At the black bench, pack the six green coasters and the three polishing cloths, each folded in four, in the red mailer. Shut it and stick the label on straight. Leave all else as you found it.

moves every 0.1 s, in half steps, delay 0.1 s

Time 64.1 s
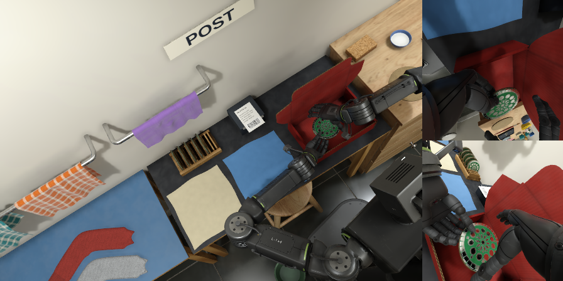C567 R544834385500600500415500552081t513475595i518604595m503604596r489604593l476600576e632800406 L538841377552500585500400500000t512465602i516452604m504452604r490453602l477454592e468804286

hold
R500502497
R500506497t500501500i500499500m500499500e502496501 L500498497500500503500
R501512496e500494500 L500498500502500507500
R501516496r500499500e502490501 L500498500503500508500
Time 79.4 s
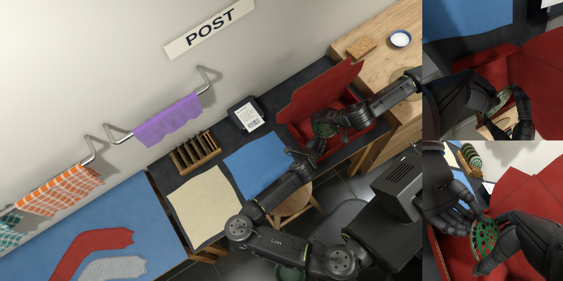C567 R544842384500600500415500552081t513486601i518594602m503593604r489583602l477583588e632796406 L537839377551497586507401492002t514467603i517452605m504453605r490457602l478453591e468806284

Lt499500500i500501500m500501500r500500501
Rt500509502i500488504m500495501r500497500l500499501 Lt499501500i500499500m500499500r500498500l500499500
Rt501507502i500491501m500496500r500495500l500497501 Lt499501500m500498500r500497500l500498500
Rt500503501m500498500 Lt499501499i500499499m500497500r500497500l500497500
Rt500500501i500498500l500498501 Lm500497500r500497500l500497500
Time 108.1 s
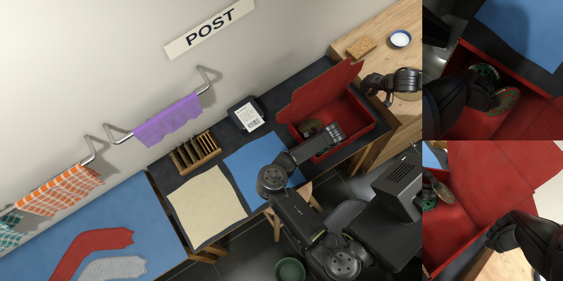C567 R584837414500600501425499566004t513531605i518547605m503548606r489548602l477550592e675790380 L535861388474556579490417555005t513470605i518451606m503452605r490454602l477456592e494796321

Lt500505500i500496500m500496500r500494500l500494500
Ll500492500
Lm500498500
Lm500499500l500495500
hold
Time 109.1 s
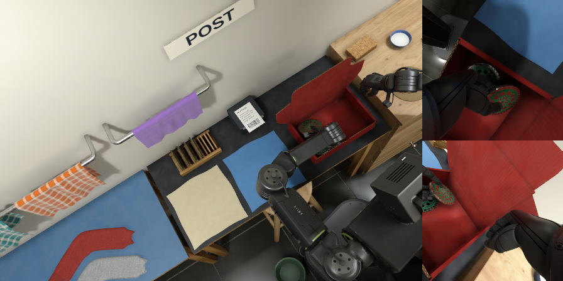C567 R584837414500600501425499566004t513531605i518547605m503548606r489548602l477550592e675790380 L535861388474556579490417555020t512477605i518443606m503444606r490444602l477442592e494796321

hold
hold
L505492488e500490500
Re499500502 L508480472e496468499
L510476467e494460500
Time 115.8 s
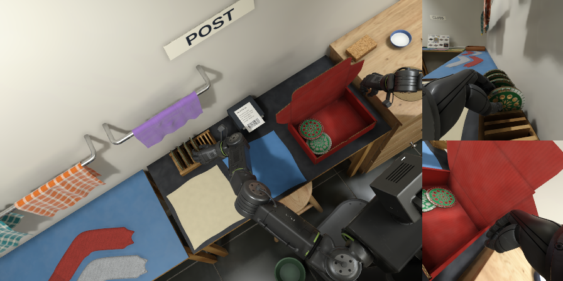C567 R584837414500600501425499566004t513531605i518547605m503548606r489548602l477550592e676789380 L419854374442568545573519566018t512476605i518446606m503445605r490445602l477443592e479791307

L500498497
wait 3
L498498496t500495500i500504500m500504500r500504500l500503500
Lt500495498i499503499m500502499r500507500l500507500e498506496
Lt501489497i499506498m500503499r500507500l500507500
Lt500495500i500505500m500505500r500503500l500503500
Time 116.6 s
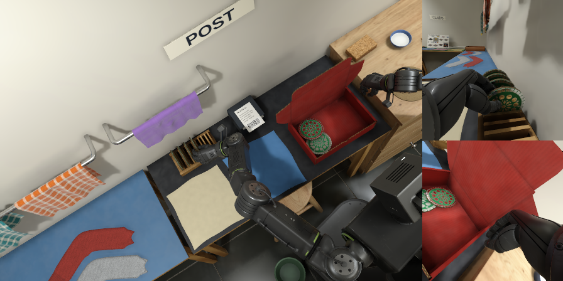C567 R584837414500600501425499566004t513531605i518547605m503548606r489548602l477550592e676790380 L419854374442568545573519566010t513472604i517449605m503448605r490450602l476448592e479792307

Lt500499501i500503501m500504501r500505500l500505500
Lt500505501i500497500m500504500r500501500l500505500
Li500497500m500505500l501505500
Lm500506500
Lt500497500i500501500m500500499r500501499l500501500
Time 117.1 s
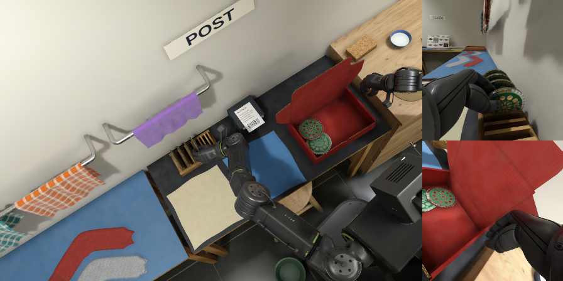C567 R584837414500600501425500566004t513531605i518547605m503548606r489548602l477550592e676789380 L419854373442568545573519566008t513473604i517449605m503455606r490453603l477455592e479792307

Lt501489497i500505498m500500498r500502499
Lt501485496i500507498m500501498
Lt501489496m501504498l501500500
L500498497t501489496m501506497r500503499
L500496497t501487495i499506498l501501499
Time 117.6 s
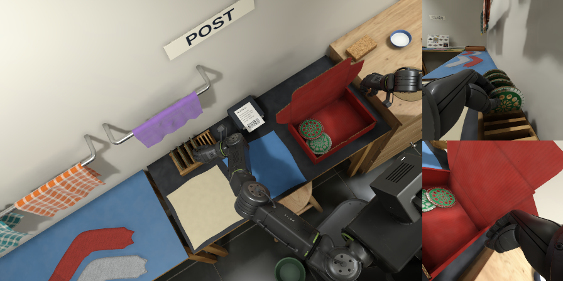C567 R584837414500600501425500566004t513531605i518547605m503548606r489548602l477550592e676789380 L419854373442568545573519566002t513468604i518453604m503454605r490453602l477455592e479792307

L500486497500500500500m500506497r501504498
L500474497t501486494i500507497m500507497l501502500
L501458496
L501448496r500503499
L501444496i499506498
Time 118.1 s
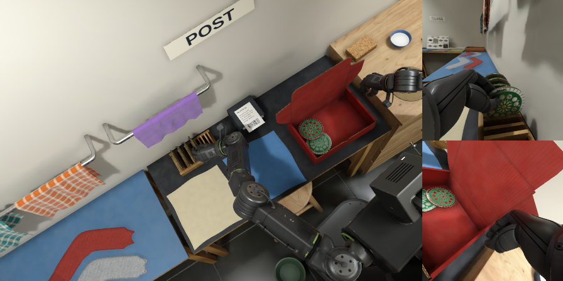C567 R584837414500600501425500566004t513531605i518547605m503548606r489548602l477550592e676789380 L419849373442568545573519565001t513468604i518454604m503455605r490454602l477457592e478789306

L504448495503498497500
L520452489509494489500
L544458477517488480500
L574462464522484474500e484442460
L600466455525484471500t500486495i500508497m501505498l499500500e493424462
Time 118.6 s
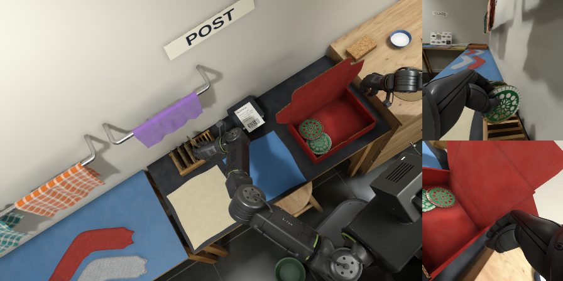C567 R584837414500600500425500566004t513531605i518547605m503548606r489548602l477550592e676789380 L424839371445569547571510569001t514468603i517453605m503455605r490456601l478457592e476781302

L618474452525484471500e509410474
L624482454525484471500e525406487
L622490460522482471500e529420494
L617496466522482471500e533432499
L617500469522482471500e524450497
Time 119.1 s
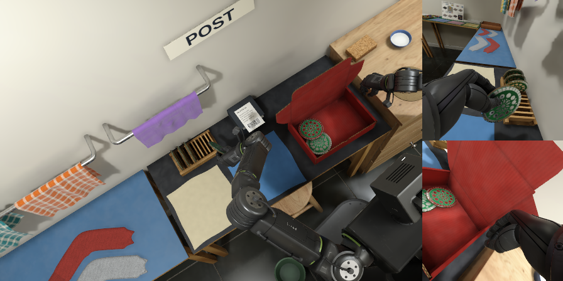C567 R585837414500600501425500566004t513531605i518547605m503548606r489548602l477550592e676790380 L449834363453570554562483576001t514468604i518453605m504455605r490456601l477457592e477763295

L620500472522484471500e527452499
L623500474522484471500e527458502
L625500478521484473500e524468505
L625502484521484473500e518482507
L624502491522486471500e512492510
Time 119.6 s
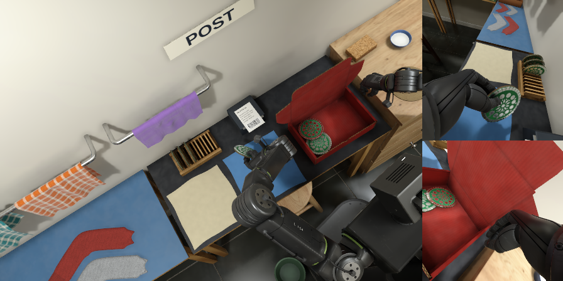C567 R584837414500600501425500566004t513531605i518547605m503548606r489548602l477550592e675790380 L475834358460569561547459578001t514468604i518453605m504455605r490456601l477457592e483752295

L619500500522486471500
L614500509524486473500
L608502522524484473500t499486494i499509496m500504498
L604504532524484473500
L607506548522486471500
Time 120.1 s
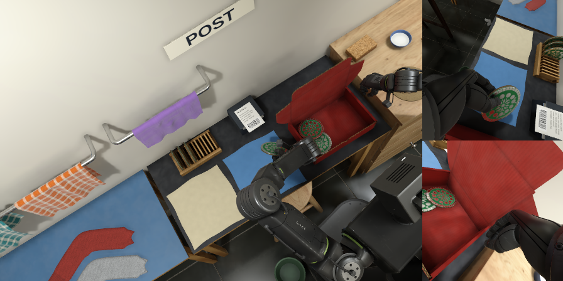C567 R584837414500600501425500566004t513531605i518547605m503548606r489548602l477550592e675790380 L500835360466565568529438573001t514468604i517454604m504455605r490456601l477457592e486751299

L612508557521486473500e537520558
L618514562522486474500e540534567
L618518565524486473500e542542568
L612524560524486473500e536552563
L599528554524486473500e519568554
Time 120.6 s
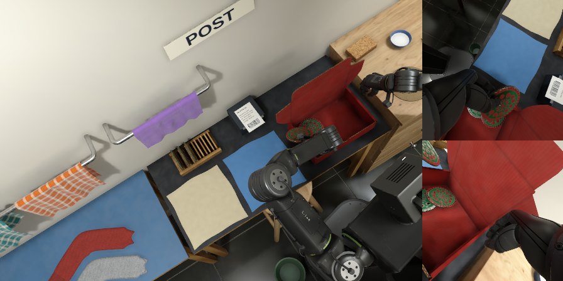C567 R585837414500600501425500567004t513531605i518547605m503548606r489548602l477550592e675790380 L524837373470560574508424565001t513468604i517454604m504455605r490456601l477457592e494757311

L575530541522486474500e503578539
L552534532521488476500e486584525
L526546525519492482500e484578515
L507556522513494488500e487576512
L497566521509496492500t499486495m499503499r500501499e489578509
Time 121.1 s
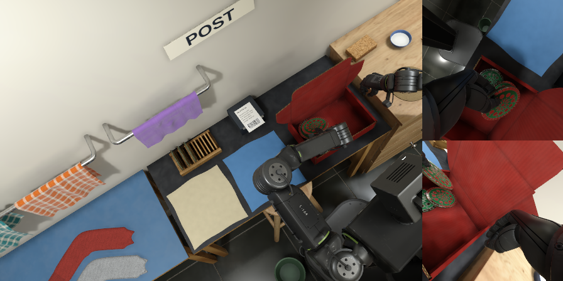C567 R584837414500600501425499566004t513531605i518547605m503548606r489548602l477550592e675789380 L537845381472554580489416553001t513468604i517454604m504455605r490456601l477457592e495772319

L492564522507496492500e488576505
L491556516505498494500e490566502
L492542512504498495500e496546502
L496526505e497532500
Le502514501
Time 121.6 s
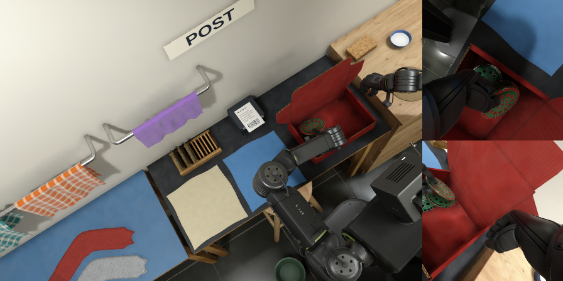C567 R584837414500600501425500566004t513531605i518547605m503548606r489548602l477550592e675790380 L536857386473552581484415550001t513468604i517454604m503455605r490456601l477457592e493786321

Re499498502
L500500497
hold
hold
L497504500500502503500e499518502
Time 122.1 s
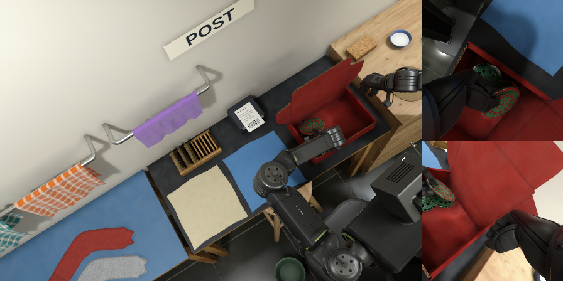C567 R584837414500600501425499566004t513531605i518547605m503548606r489548602l477550592e675790380 L536857386473552581484414549001t513468604i517454604m503455605r490456601l477457592e493787321

Re499500502 L496508505500504506500e500524500
L495512506500504506500e500526503
L493512505501504508500e503524503
L493510505501504508500e504524501
Re500498503 L495510503501504508500e503526503
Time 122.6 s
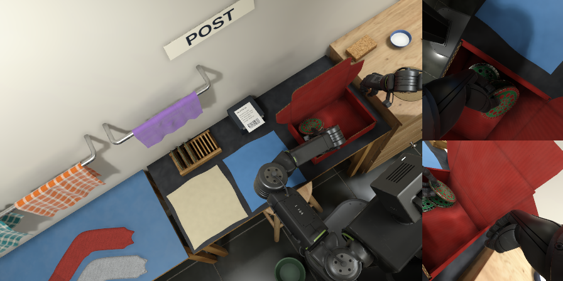C567 R584837414500600501425500566004t513531605i518547605m503548606r489548602l477550592e675790380 L535860388473551582489414550001t513468604i517454604m503455605r490456601l477457592e493791321

L496506502
L498506499500502503500
hold
hold
hold
Lt500493498i500504499m500501500r500501500
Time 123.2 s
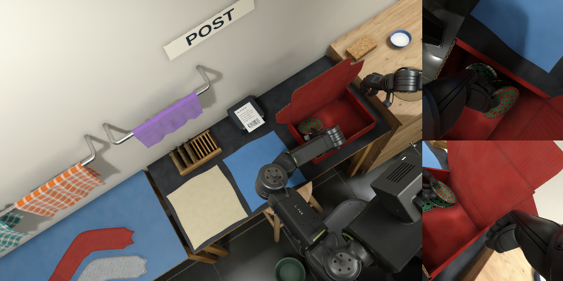C567 R584837414500600501425500566004t513531605i518547605m503548606r489548602l477550592e675790380 L534861388473550582492414550001t512468604i517454604m503455605r490456601l477457592e493794321

Lt501500500i500501500m500501500r500501500
Lt500501500i500499500m500499500r500499500l500499500
Lt500501500i500498500m500498500r500498500l500498500
Lt499501500i500498500m500497500r500497500l500497500
Lt500502500i500497500m500497500r500496500l500496500
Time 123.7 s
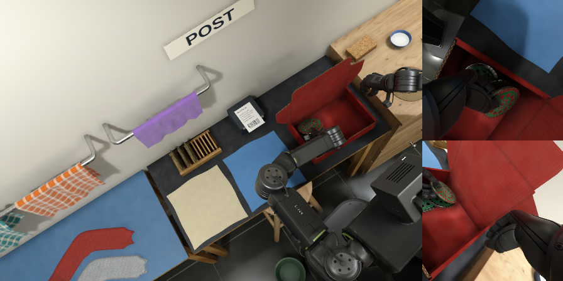C567 R584837414500600501425499566004t513531605i518547605m503548606r489548602l477550592e675790380 L534861388473550582492414550005t513470605i517452605m503453606r490455601l477456592e493794321

Lt500503500i500497500m500497500
Lr500498500l500498500
Ll500499500
hold
Lt500504500i500496500m500494500r500494501l500494500
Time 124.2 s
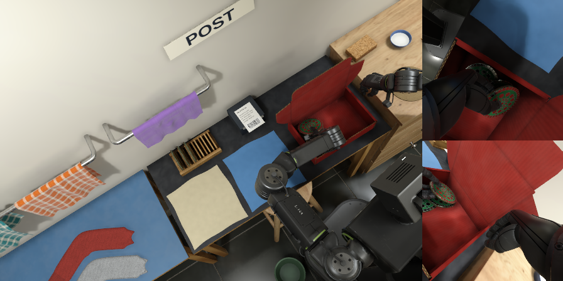C567 R584837414500600501425499566004t513531605i518547605m503548606r489548602l477550592e675790380 L534861388473550582492414550011t513473605i517448605m502450606r490451601l477452592e493794321

Li500494501l500490500
Li501495501m501496500r500494501
Lt500502500i501497500l500495500
L504492490
L508482472e494480498
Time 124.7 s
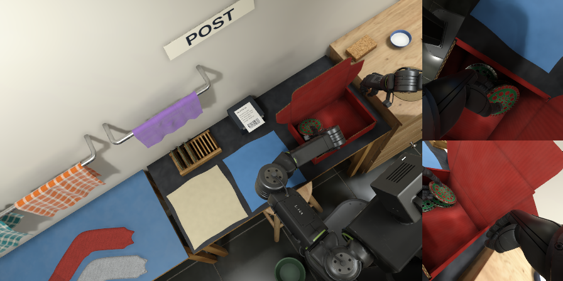C567 R584837414500600501425499566004t513531605i518547605m503548606r489548602l477550592e675790380 L534861388473550582492414550021t512477605i518442605m503444606r490444602l477442592e493794321

L510478467i500501500e496474499
L508484472i500502500
hold
hold
hold
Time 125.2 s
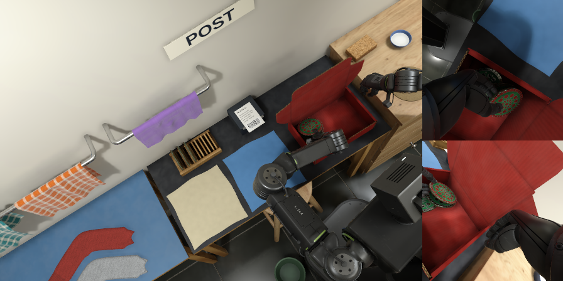C567 R584837414500600501425499566004t513531605i518547605m503548606r489548602l477550592e675790380 L536858384473550582492414550021t512478605i518444605m503444606r490444602l477442592e492790320

hold
hold
Lm500500499
hold
hold
L501498493
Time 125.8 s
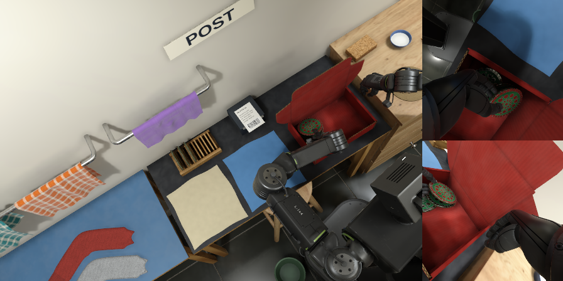C567 R584837414500600501425499566004t513531605i518547605m503548606r489548602l477550592e675790380 L535858384473550582492414550021t512478605i518444605m503444605r490444602l477442592e492791320

L503496487
L503496487
hold
hold
hold
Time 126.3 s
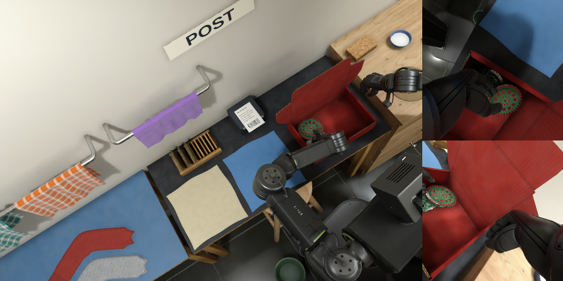C567 R584837414500600501425499566004t513531605i518547605m503548606r489548602l477550592e675790380 L536858382473550582492414550021t512478605i518444605m503444605r490444602l477442592e492790320

L501482493497502503500t500499500i500499500m500499500e507470504
Re500500503 L502464486496502505500i500501500m500501500e512444505
L503442479493504508500t500495499m500501500
L500430476491504511500t500499500r500501500l500501500e508428497
L494432474487508512500t500501500e511428494
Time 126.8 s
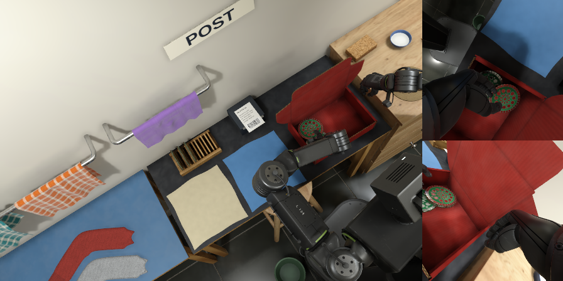C567 R584837414500600501425499566004t513531605i518547605m503548606r489548602l477550592e675790380 L536851380473551581496415552018t513475604i518444605m503444605r490444602l477442592e493783320

L483438474484508515500e514424491
L462450470480510520500e513416482
L439456463479512524500e511410472
L414462452476514527500e504406459
L395466444476514527500e492416448
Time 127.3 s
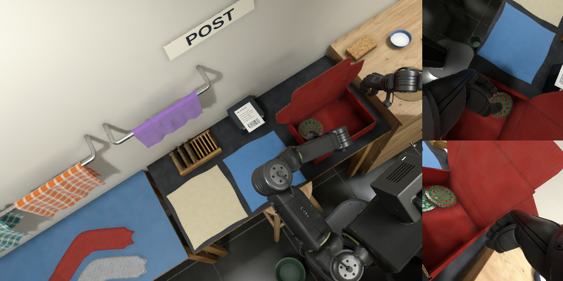C567 R585837414500600500425500566004t513531605i518547605m503548606r489548602l477550592e675790380 L529840374471557577512423562020t512477604i518445605m503445605r490445602l476443592e495766317

L382472440475514526500e477436441
L378476439475512526500
L380484443475512526500
L386490449476512527500
L388496456478512526500
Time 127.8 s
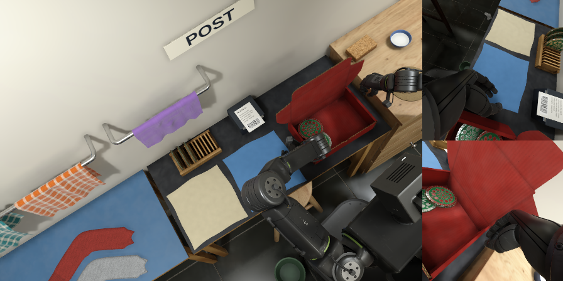C567 R584837414500600501425499566004t513531605i518547605m503548606r489548602l477550592e675789380 L504835362467564569532439572020t512477604i518445605m503445605r490445602l476443592e490752304

L387498463478512526500e489482467
L383502470479512524500e501476474
L379502475479512524500i500499500m500499500e500482479
L375504479479512524500t501495499i500501500m500501500e490498481
L371506481479510524500t500499500e482510484
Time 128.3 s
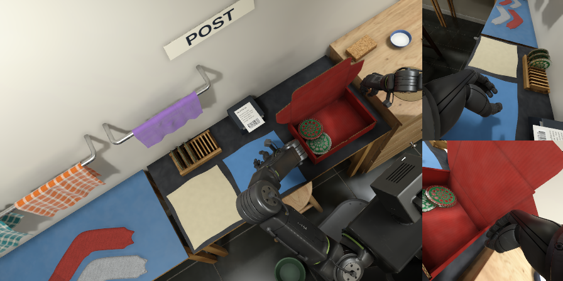C567 R585837414500600501425499566004t513531605i518547605m503548606r489548602l477550592e675790380 L479835355462568562549458576020t512477604i518444605m503444605r490445602l476443592e487749296

L370508488479510524500t500497499m500501500e481518491
L371510494479512524500t500502500e478526494
L372510498479512524500i500499500e470540495
L378512500480512523500t500502501e464552493
L383512504480512523500e464556495
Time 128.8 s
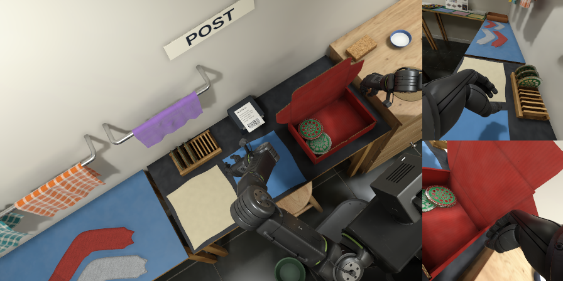C567 R584837414500600501425499566004t513531605i518547605m503548606r489548602l477550592e675790380 L452837354455570555561479576018t513476604i518445605m503445605r490445602l476443592e482753294

L388516507480512523500m500499500e469560502
L397514512481512525500i500501500m500500501e478558513
L408516515481512525500e483560517
L419522523482512524500e489564525
L428528528482512521500e488576524
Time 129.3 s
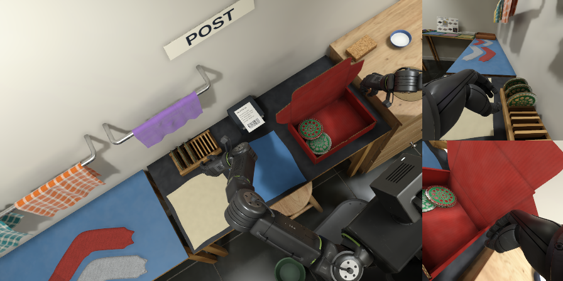C567 R584837414500600501425499566004t513531605i518547605m503548606r489548602l477550592e676790380 L429841357448570549569501572018t513476605i518445605m503445606r490445602l476443592e476764294

L440534530484510518500e490580523
L448536526488508516500e493580523
L460532521491506513500e498566517
L471524515492506512500e499554513
L483514507e501534508
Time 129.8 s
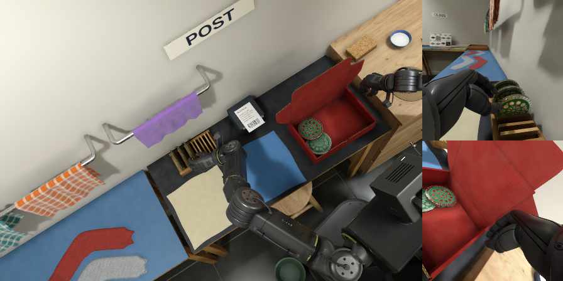C567 R584837414500600501425499566004t513531605i518547605m503548606r489548602l477550592e676789380 L417848363443569545572517567018t513476605i518446605m503445606r490445602l476443592e474779299

hold
hold
hold
L498500499
L499502502
L496506505
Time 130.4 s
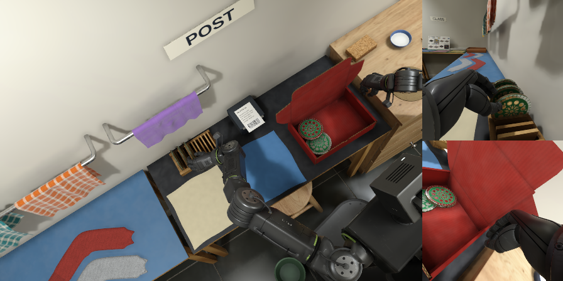C567 R584837414500600501425499566004t513531605i518547605m503548606r489548602l477550592e676790380 L416849364442568545573520565018t513476605i518446605m503445606r490445602l476443592e474783300

L496508507
L495508506e500524506
L495508506
L493508505
L495510506
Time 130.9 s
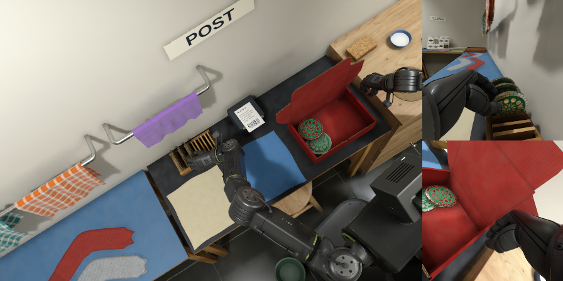C567 R584837414500600501425499566004t513531605i518547605m503548606r489548602l477550592e676789380 L415850366442568544573520566018t513476605i518446605m503445606r490445602l476443592e475787301

L495508506
L498510506
L496508505
L495508506
L496506505
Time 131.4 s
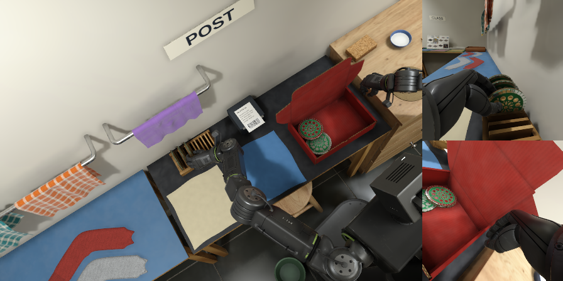C567 R584837414500600501425499566004t513531605i518547605m503548606r489548602l477550592e676789380 L414853368442568545573520565018t513476605i518446605m503445606r490445602l476443592e476790303

hold
hold
hold
L498498496t500497500i500502501m500504500r500503500l500503500
Lt500495500i500504501m500506500r500505500l500505500
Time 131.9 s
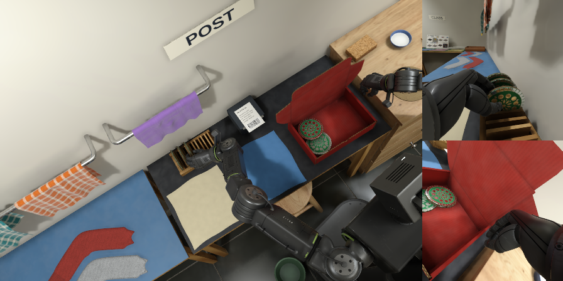C567 R584837414500600501425499566004t513531605i518547605m503548606r489548602l477550592e676789380 L413854369442568545573520565018t513476605i518446605m503445606r490445602l476443592e476791304

L495498496t500495500i500505500m500506500r500505500l500505500
L498500496t500495500i500507500m500506500r500505500l501506500
Lt500495500i500507500m500506500r500505500l501506500
Lt500495500i500507500m500506500r500505500l500506500
Lt500496499i500504499m500502499r500507500l500507500
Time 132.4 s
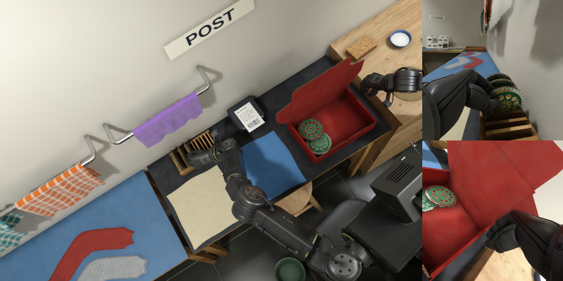C567 R584837414500600501425499566004t513531605i518547605m503548606r489548602l477550592e676789380 L413854369442568545573520565004t513470605i518453606m503454606r489453602l477452592e476791304

Lt501489496i499506497m500503498r500507500
Lt502481492i499508496m500503497r500503499
Lt502478491i500507496r501504498
Lr501505498
Lt502481492r501504498
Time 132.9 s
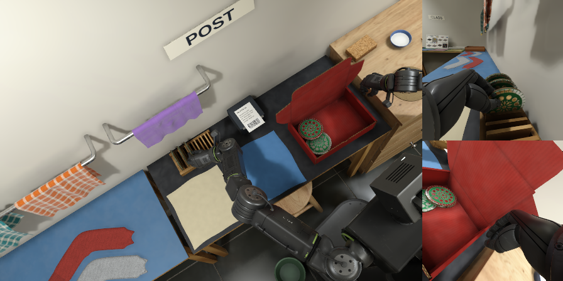C567 R584837414500600501425500566004t513531605i518547605m503548606r489548602l477550592e676789380 L413854369442568545573519565001t513469604i518456606m503455605r489455603l476458592e476791304

Li499509496m501505498r501505498
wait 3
Lt501483493r501506497
L501496498
hold
hold
L501486498
L501472498
L501458498
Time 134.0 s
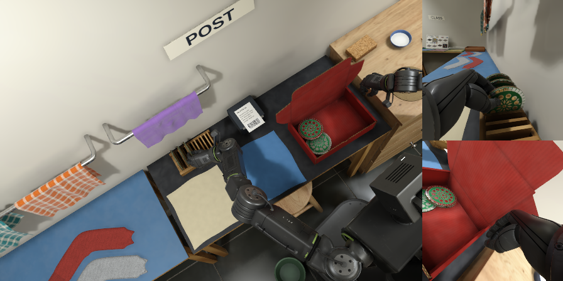C567 R584837414500600501425500566004t513531605i518547605m503548606r489548602l477550592e676789380 L413854369442568545573520565001t513468604i519455605m504455605r489455603l476458592e476791304

L501448496
L501446496
L504448495503498497500
L519454490509494489500m500504498l502501500
L540458482516490482500i498510496m500503499l500501500
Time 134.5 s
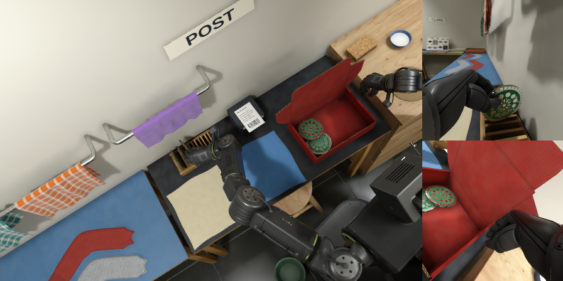C567 R584837414500600501425499566004t513531605i518547605m503548606r489548602l477550592e676789380 L413844369442568545573519565001t514468604i519454606m504456605r489457602l477458592e475784301

L570462471521486476500
L599466462524484473500
L618472459524484473500e494438458
L628480460524484473500e509426474
L624488467524484473500e525420493
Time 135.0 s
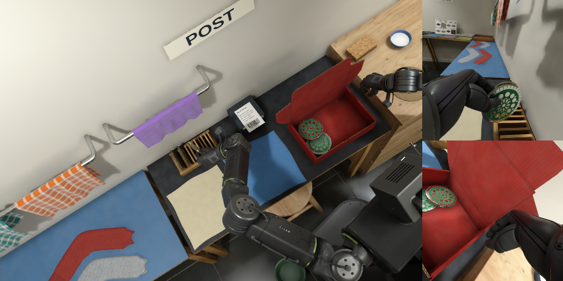C567 R584837413500600501425500566004t513531605i518547605m503548606r489548602l477550592e676789380 L429836363449570550568498573001t514468604i517454606m504456605r490458602l477459592e472773292

L619494473521484473500t499484493e533424505
L615498478519484475500e530440508
L616500479519486475500e532446509
L619502482519486475500e526460507
L619500484519486475500e523468510
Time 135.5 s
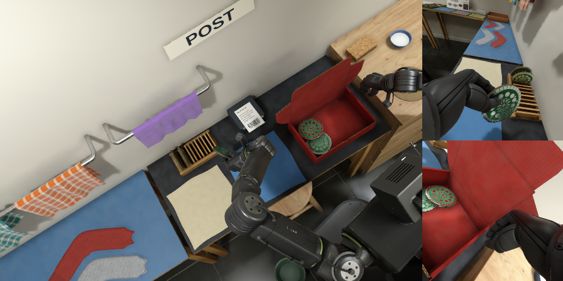C567 R584837414500600501425500566004t513531605i518547605m503548606r489548602l477550592e675790380 L455834358456570556557473578001t514468604i517454606m504456605r490458602l477459592e477758291

L621500489519486475500e529466515
L620500493519486475500e531470519
L619502497519486475500e529480522
L618502504519486475500
L613502513519486475500
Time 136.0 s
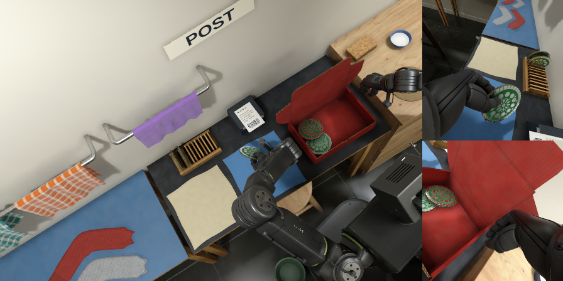C567 R584837414500600501425500566004t513531605i518547605m503548606r489548602l477550592e675790380 L481834356462568563543453577001t514468604i517454606m504456605r490458602l477459592e484750294

L608502519521486476500t498484494
L604502529521486476500
L602502541522486474500
L607506550522486474500
L613508559522486474500
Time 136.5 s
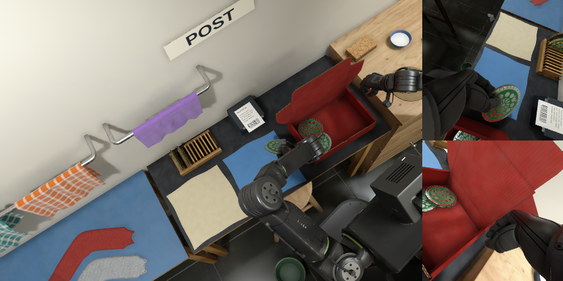C567 R584837414500600501425500566004t513531605i518547605m503548606r489548602l477550592e675790380 L504834361467564569525436572001t513468604i517454606m504456605r490458602l477459592e488752301

L617514564522488474500
L615516563522488474500
L606520558524488473500e532546557
L591522550524486473500e516564548
L568526538521488476500e497574534
